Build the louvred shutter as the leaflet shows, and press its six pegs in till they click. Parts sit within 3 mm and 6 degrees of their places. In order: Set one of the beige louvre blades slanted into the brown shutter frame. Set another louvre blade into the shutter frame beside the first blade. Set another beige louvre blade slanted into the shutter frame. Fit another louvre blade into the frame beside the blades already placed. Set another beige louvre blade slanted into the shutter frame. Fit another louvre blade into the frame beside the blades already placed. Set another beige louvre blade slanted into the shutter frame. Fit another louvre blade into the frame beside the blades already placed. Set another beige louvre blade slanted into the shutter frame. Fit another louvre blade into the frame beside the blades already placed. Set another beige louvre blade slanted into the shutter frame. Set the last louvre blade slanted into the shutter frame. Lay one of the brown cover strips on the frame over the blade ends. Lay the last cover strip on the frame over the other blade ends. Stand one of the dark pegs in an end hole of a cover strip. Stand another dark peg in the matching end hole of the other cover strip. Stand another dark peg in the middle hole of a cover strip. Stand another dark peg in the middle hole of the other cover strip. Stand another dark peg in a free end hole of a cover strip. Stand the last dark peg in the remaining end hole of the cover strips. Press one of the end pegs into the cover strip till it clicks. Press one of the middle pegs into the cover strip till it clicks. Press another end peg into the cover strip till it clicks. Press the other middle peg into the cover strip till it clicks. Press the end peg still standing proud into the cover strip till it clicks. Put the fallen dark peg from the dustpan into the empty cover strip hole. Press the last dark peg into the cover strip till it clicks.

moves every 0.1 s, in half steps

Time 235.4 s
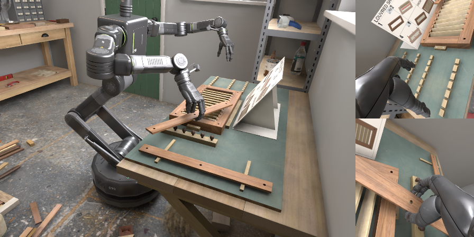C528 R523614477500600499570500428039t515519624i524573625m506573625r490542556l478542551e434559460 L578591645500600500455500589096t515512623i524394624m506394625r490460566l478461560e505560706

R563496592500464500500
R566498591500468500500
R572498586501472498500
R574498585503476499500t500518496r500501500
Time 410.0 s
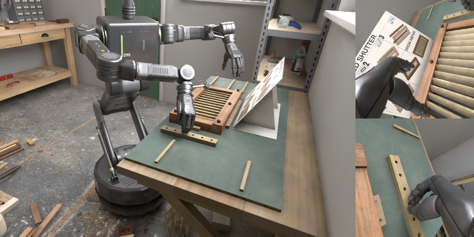C528 R512625464482598495528500404009t515534625i524557626m506559626r490540563l479539556e435568475 L571589557499600500463500593096t515513623i521395624m504394625r488394622l472396602e549555654

hold
R499498497r500501498l500501498
R499478497
R499456497t501508498r500501498
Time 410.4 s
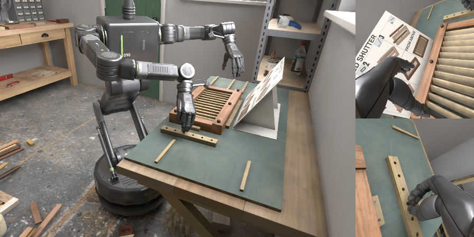C528 R512622464483598495528500404009t515534625i524557626m506559626r490541560l479541554e435567475 L571589557499600500463500593096t515513623i521395624m504394625r488394622l472396602e549555654

R498442499500498500500l500500499
R492440504500494500500r499501498
R483446518500484500500i498494498
R473460529502474501500e470484481
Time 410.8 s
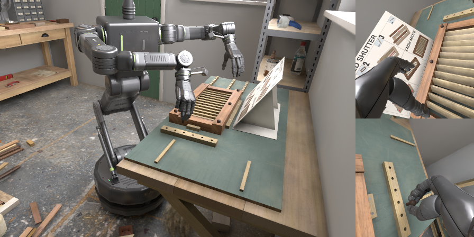C528 R510610466483598494536500407008t515534625i524557626m506559626r490542558l478541553e433560472 L571589557499600500463500593096t515513623i521395624m504394625r488394622l472396602e549555654

R466474537502466501500e461492478
R465484541500464500500t501509497m500496498r500501499e460494480
R469488536500468500500t502510497l500501499
R476492526502476501500r500501498
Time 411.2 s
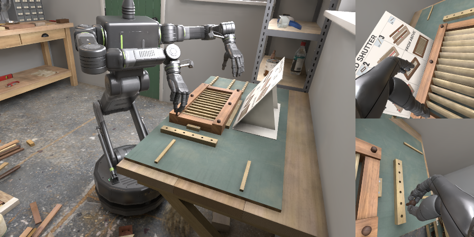C528 R504607474485598490555500416008t515535625i524557626m507559625r490542557l478541552e423559467 L571589557499600500463500593096t515513623i521395624m504394625r488394622l472396602e549555654

R487496512502488501500l500501499
hold
hold
R499502497
hold
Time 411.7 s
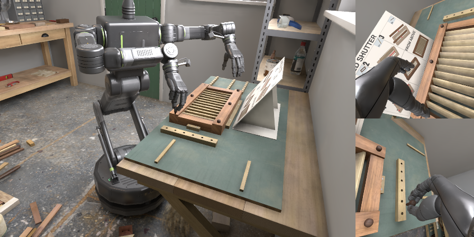C528 R503606476485598490559500420008t515535625i524557626m507559625r490543556l478542551e422559467 L571589557499600500463500593096t515513623i521395624m504394625r488394622l472396602e549555654

B500500503
B498501510
B496502522
B495502534
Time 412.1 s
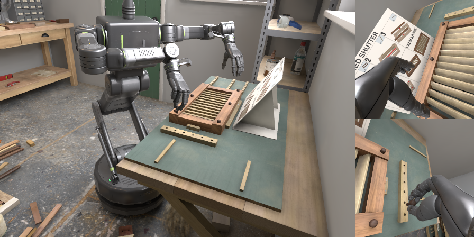C528 R506606479486598489562501421008t515535625i524557626m507559625r490543556l478542551e425559467 L571589562499600500460500592096t515513623i521395624m504394625r488394622l472396602e546555658

B494502545
B492503553
B490504560
B488505567
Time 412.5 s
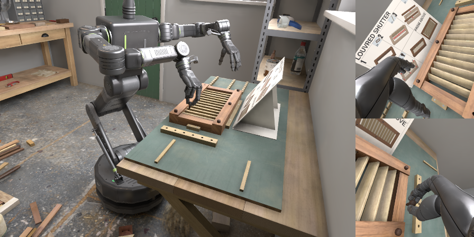C528 R520607494487598488573501432008t515535625i524557626m507559625r490543556l478542551e443558471 L572589587499600500446500584096t515513623i521395624m504394625r488394622l472396602e531555679

B487505572
B487505575
B487505576
B488505576
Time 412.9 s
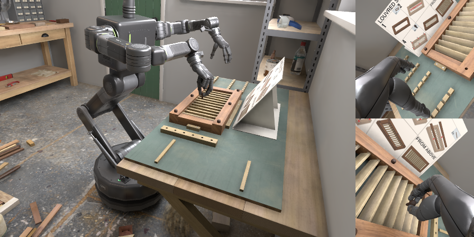C528 R536606523490598485587501451008t515535625i524557626m507559625r490543556l478542551e466558482 L565589625499600499428500570096t515513623i521395624m504394625r488394622l472396602e504555705

B488505574
B489504571
B490504565
B491504556
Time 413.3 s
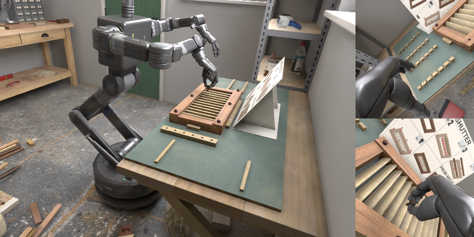C528 R545606551494598483596501471008t515535625i524557626m507559625r490543556l478542551e485558496 L551589657500600499415500553096t515513623i521395624m504394625r488394622l472396602e474555722

B492503547
B494502538
B496502528
B498501516
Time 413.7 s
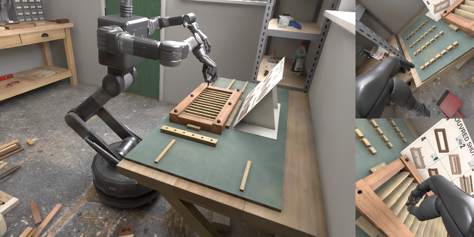C528 R547606568496598482598501483008t515535625i524557626m507559625r490543556l478542551e494558506 L540589674500600499409500542096t515513623i521395624m504394625r488394622l472396602e456555729

hold
hold
hold
hold
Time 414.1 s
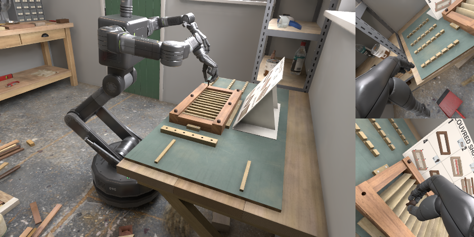C528 R547606569496598482599501483008t515535625i524557626m507559625r490543556l478542551e495558507 L539589675500600499409500541096t515513623i521395624m504394625r488394622l472396602e455555729

hold
R494498523501494498500
R492498548503488497500
R489498568504484495500
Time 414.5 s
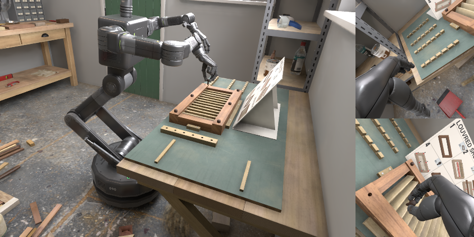C528 R546606574498599483599500488008t515535625i524557626m507559625r490543556l478542551e496558510 L539589675500600499409500541096t515513623i521395624m504394625r488394622l472396602e455555729

R489500575505484493500
R488500578506482494500
R488502576506482494500
R492512554504486495500
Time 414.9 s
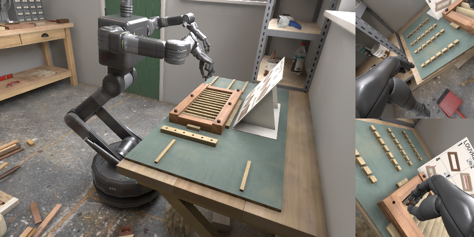C528 R545607590504599487600496500008t515535625i524557626m507559625r490543556l478542551e499559519 L539589675500600499409500541096t515513623i521395624m504394625r488394622l472396602e455555729

R493522532503492497500
R497518509
hold
hold
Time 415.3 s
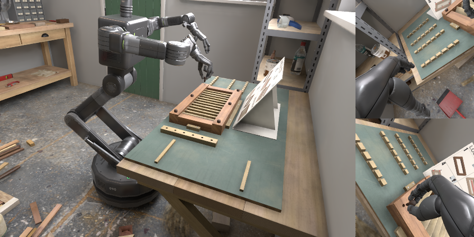C528 R544610594506599488600495503008t515535625i524557626m507559625r490543556l478542551e500561521 L539589675500600499409500541096t515513623i521395624m504394625r488394622l472396602e455555729

hold
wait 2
R496494499
hold
hold
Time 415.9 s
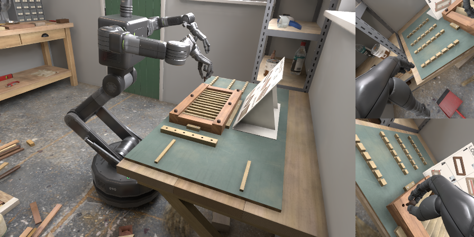C528 R544610594506599488600495503008t515535625i524557626m507559625r490543556l478542551e500561521 L539589675500600499409500541096t515513623i521395624m504394625r488394622l472396602e455555729

hold
R499506497499498502500
R501512498501498504500
R503516499500500506500
R503514499
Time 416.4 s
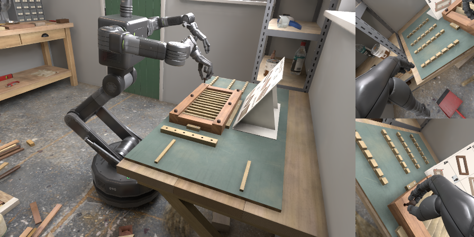C528 R544612594504599488600497504008t515535625i524557626m507559625r490543556l478542551e499562521 L539589675500600499409500541096t515513623i521395624m504394625r488394622l472396602e455555729

R498514499501500503500e499516504
R499512497
R499510497
R499508497
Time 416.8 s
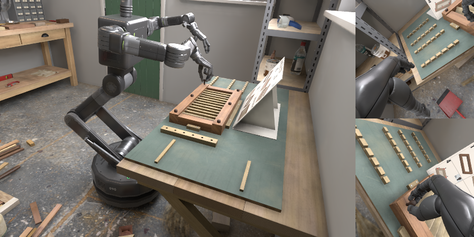C528 R544614594502599489600498504008t515535625i524557626m507559625r490543556l478542551e499564521 L539589675500600499409500541096t515513623i521395624m504394625r488394622l472396602e455555729

hold
hold
R497504497t501509497i499493497m499497499
R497500497
